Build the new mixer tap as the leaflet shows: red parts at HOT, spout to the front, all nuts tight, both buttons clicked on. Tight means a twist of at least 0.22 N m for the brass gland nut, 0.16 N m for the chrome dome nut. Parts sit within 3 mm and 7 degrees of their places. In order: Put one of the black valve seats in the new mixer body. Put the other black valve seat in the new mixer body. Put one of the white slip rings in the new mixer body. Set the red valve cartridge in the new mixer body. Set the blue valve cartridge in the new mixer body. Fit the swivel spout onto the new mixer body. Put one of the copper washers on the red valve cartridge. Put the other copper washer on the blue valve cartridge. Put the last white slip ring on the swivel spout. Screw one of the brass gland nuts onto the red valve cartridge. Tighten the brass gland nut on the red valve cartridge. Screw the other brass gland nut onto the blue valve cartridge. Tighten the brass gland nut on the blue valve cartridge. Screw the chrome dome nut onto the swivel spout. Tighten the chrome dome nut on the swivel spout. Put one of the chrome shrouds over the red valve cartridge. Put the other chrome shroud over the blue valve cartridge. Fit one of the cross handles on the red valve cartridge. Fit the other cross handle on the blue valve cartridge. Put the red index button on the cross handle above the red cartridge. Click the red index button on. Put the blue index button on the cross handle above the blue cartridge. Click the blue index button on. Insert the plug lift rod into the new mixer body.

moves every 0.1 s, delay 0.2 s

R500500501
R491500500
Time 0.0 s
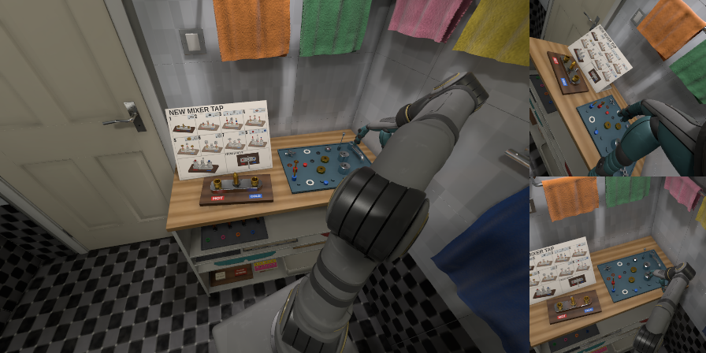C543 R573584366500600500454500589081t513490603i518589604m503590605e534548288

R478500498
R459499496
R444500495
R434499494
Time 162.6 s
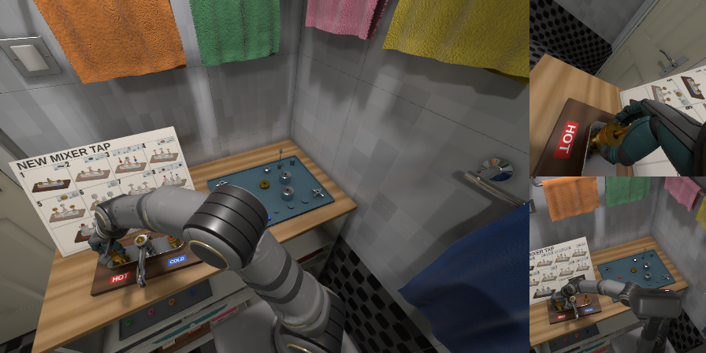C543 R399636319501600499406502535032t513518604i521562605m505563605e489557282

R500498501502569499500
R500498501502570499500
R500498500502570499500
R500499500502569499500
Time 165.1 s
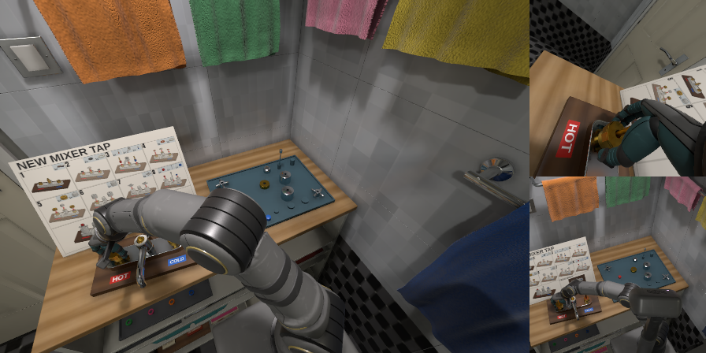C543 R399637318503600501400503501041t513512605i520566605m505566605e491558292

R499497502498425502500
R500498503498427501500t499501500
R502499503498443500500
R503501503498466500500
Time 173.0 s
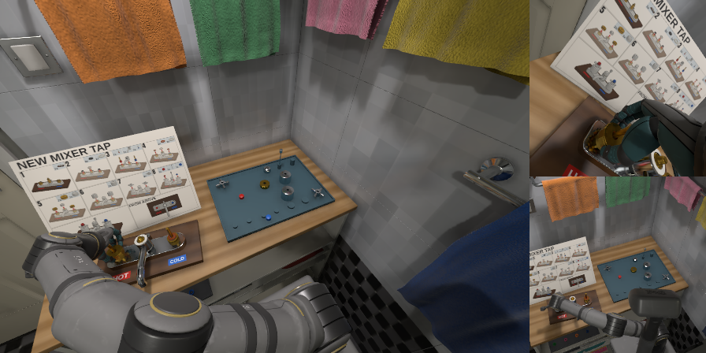C543 R399636319499600499499501600032t512517604i521560606m506562605e473575261

R501499501500493500500
Rt508524493m499485495
hold
hold
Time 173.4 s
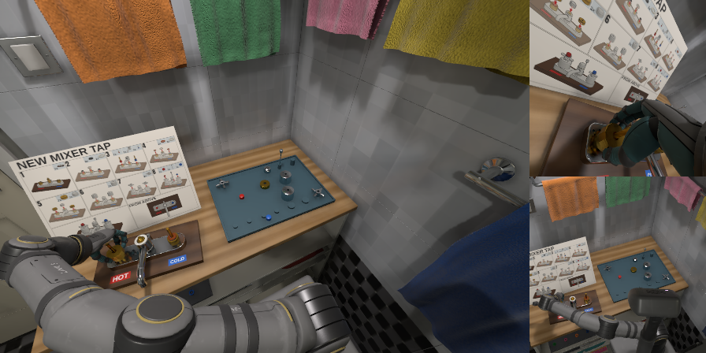C543 R399636319499600500514501599031t511516604i522559605m505561605e470579262

hold
R500499499500507500500
R500499499500514500500
R500499499500519500500t505525493i496487496m500487496
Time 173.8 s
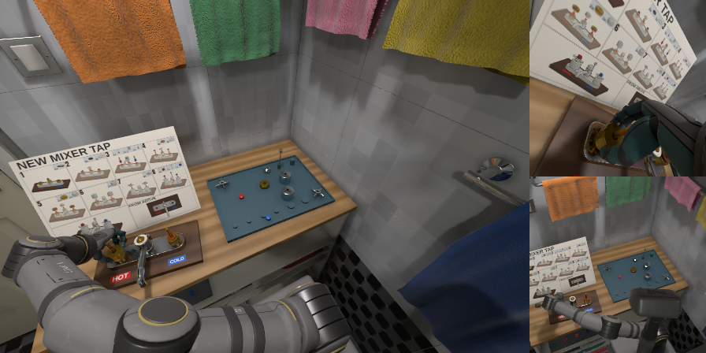C543 R399636319499600500510500599032t512516604i522560606m505561605e471578261

R500499499499520500500
R501499499499515500500
Rt509525493
R502499498500504500500
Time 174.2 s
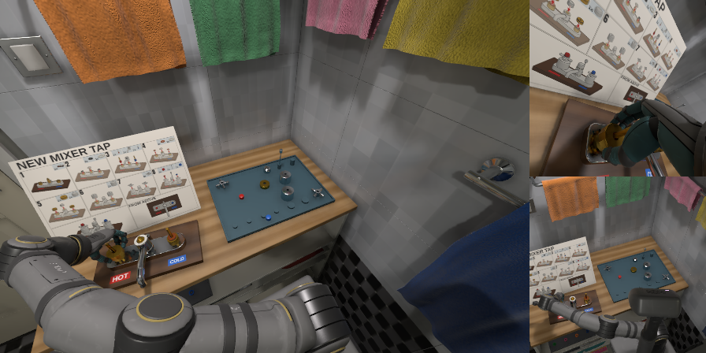C543 R399636319499600500530501596031t509517604i521560605m506562606e467583264

Rt511525493m499485495
hold
hold
R501498499t506513498i498493499m500492498
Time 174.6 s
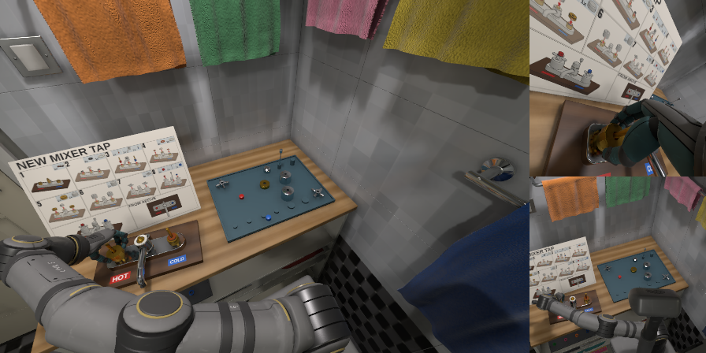C543 R399636319499600500532500595031t510517604i521560605m505562606e467584265

Rt499500500i500499500m501500500
R501496499t499499500i500501500m500501500
R501493500t499498500i500501500m500501500
R501480500t500498500i499501500m500501500
R502464501t500497500i499501500m500501500
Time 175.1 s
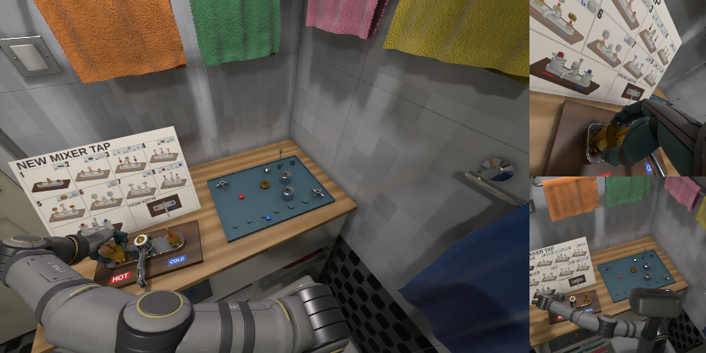C543 R399636318499600500533500595035t509516604i522563606m505565606e467584265

R506447504500498500500t502493500i499507499m500507499
R513439510500496500500t503493500i499508499m500506499
R530452523500493500500t503495500i499506500
R548473536500492500500
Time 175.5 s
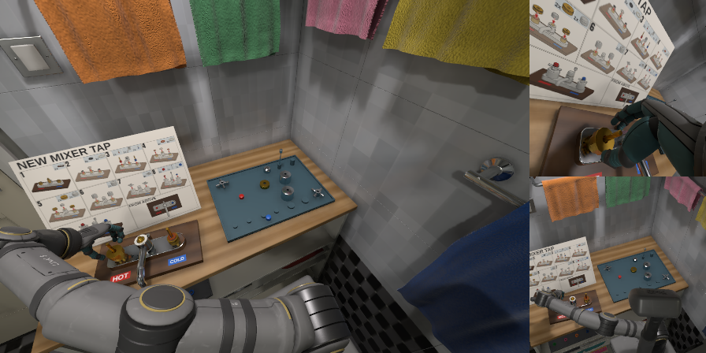C543 R399627319499600500533500595041t509513604i521565606m505567606e468581267

R562495545500491500500e540454486
R569507548500491500500t501500500e541459492
R570512549500490500500m500499500e539464499
R570514550500490500500
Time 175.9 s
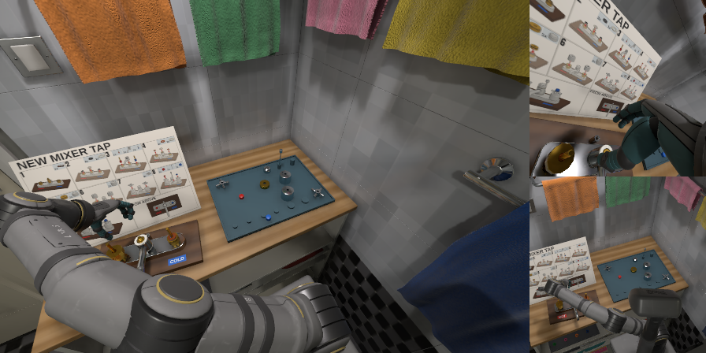C543 R413615330499600500523501597051t512508604i520571606m505571605e480565264

R570514550500490499500
R569514550500491499500
R569514550500491499500
R569514550500491500500
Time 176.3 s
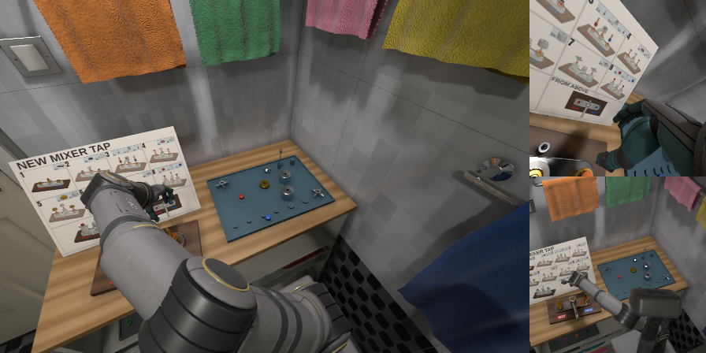C543 R435619346499600500512501599050t513508604i520571606m505570605e492555267

R569514550500491500500
R569513550500491500500
R568513550501491500500
R568512550501491500500
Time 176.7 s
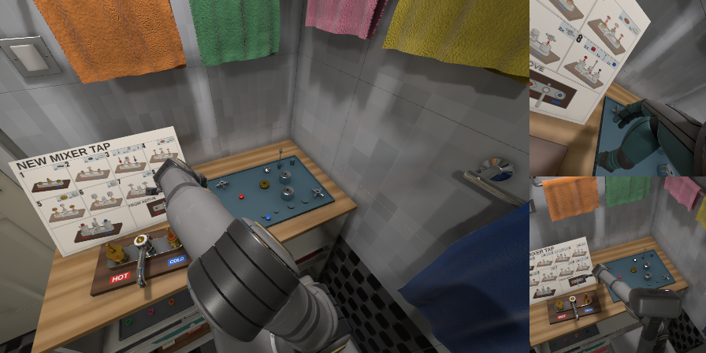C543 R457624362499600499502501600050t513508604i520571606m505570605e501550276

R568512550501491500500
R568512550501491500500
R566513549501491499500
R562515547501492499500
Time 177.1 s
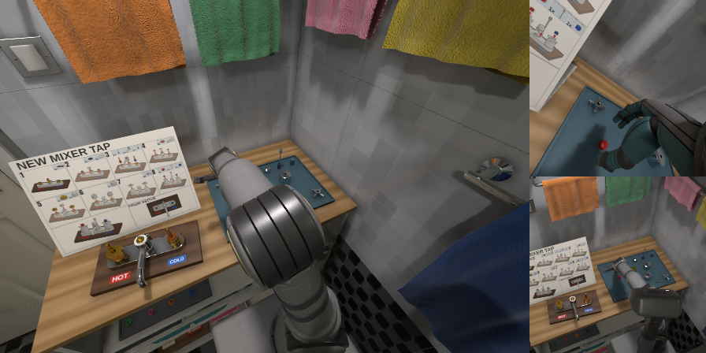C543 R478628378499600499492501600050t513508604i520571606m505570605e507549286

R552517541501493499500
R541519534500495500500
R527518524
R515516516
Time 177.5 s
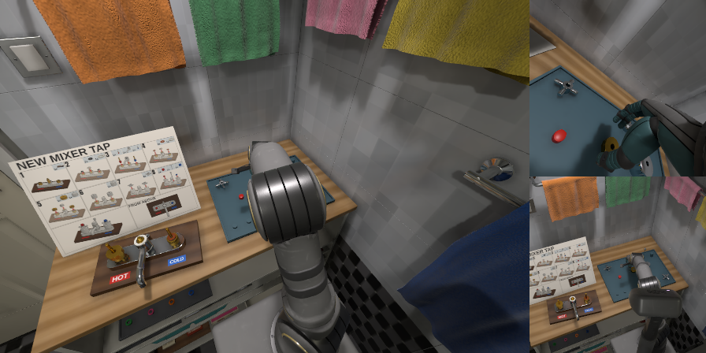C543 R496633392500600499483500599050t513508604i520571606m505570605e511552299

R507510508
hold
hold
hold
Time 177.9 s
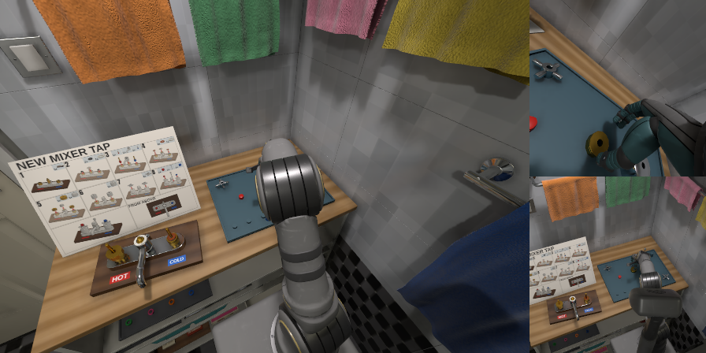C543 R501638397500600499481501598050t513508604i520571606m505570605e512554304

hold
hold
hold
R499500500
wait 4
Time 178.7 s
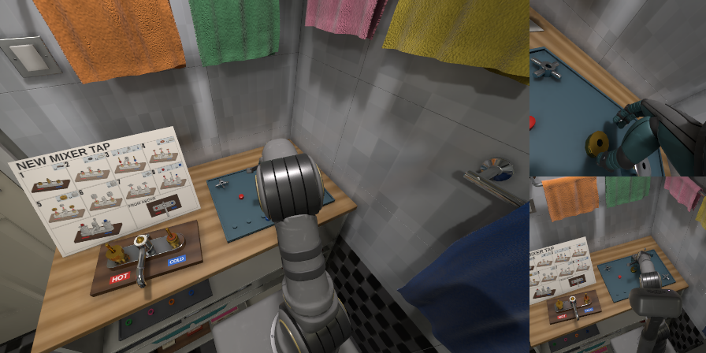C543 R501638397500600499481501598050t513508604i520571606m505570605e511554304

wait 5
R501508500
R501516500
R501524500
R501525500
R500522500
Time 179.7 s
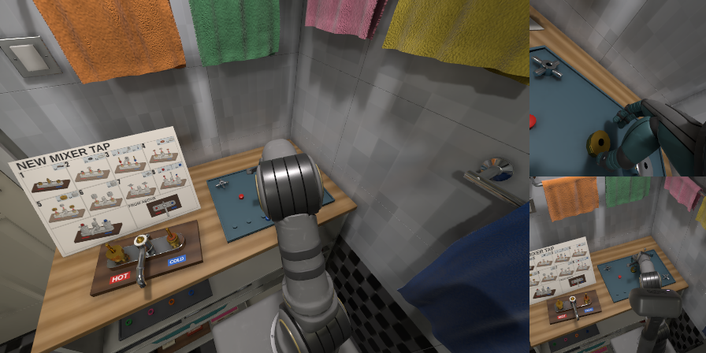C543 R501641397500600499481501598050t513508604i520571606m505570605e512555305

R500516500
R500509500
hold
hold
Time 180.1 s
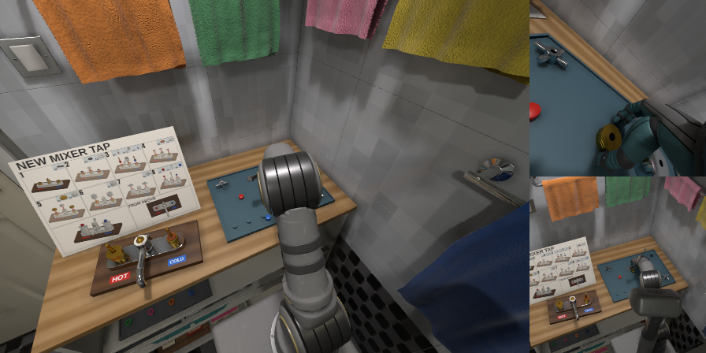C543 R501648397500600499481501598050t513508604i520571606m505570605e512556308

hold
Rt500503500i500498500m500497500
Rt500505500i500496500m500495500
Rt500505500m500495500
Rt500505500i500496500m500495500
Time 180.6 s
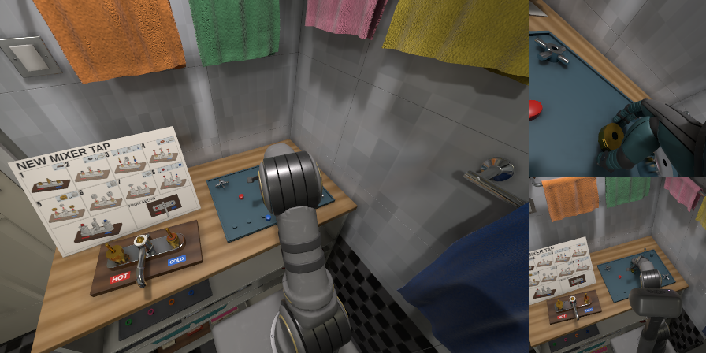C543 R501648397500600499481501598048t513509604i520570606m505569605e512556308

Rt500504500i500495500m500495500
Rt500504500i500495500m500495500
Rt500504500i500494500m500495500
Rt500499500i500494500m500500499
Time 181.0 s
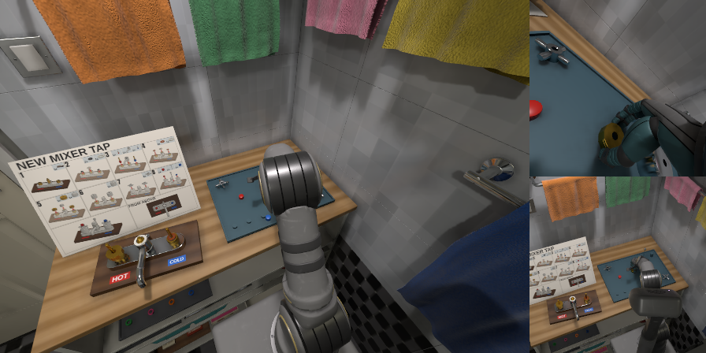C543 R501648397500600499481501598037t513514604i520565606m505563606e512556308

Rt500501500i500498500m500498500
Rt500507499i500497499m500496499
Rt501514498i499496499m500494499
Rt501512498
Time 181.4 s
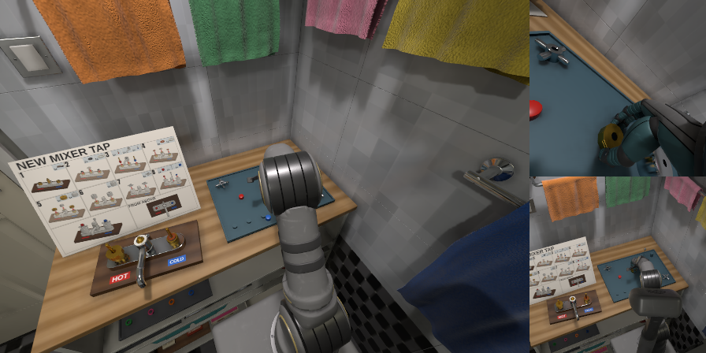C543 R501648397500600499481501598035t513513605i520561606m505561606e512556308

Ri499495499m500494498
Rt501511498
hold
Rt501512498
Ri500494499
hold
Rt501513498i499494499
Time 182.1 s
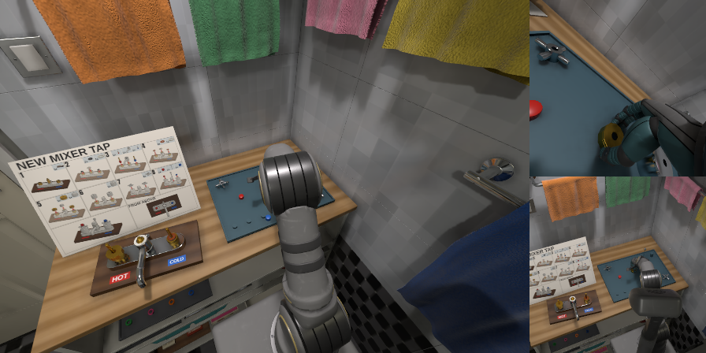C543 R501648397500600499481501598033t513515604i520561606m506561605e512556308

R500493500500497500500m500493498
R499481499500492500500
R491470492501482500500t501514498
R480466480501472500500e515486479
R468468468500463500500t501515497i499493498
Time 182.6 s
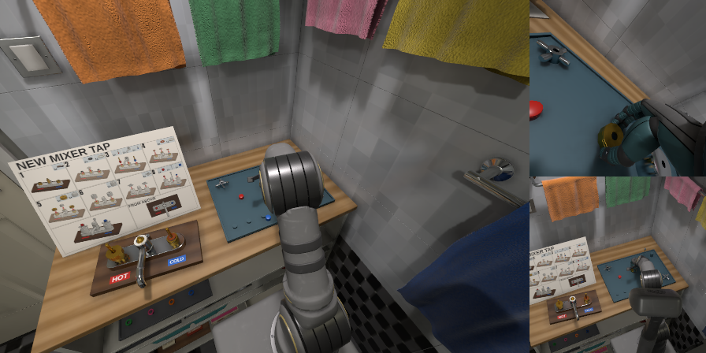C543 R501645397500600499477501597033t513515604i520561606m506561605e514555307

R461471461500458500500
R458474458500456500500
R457476457500455500500
R456477457499455500500
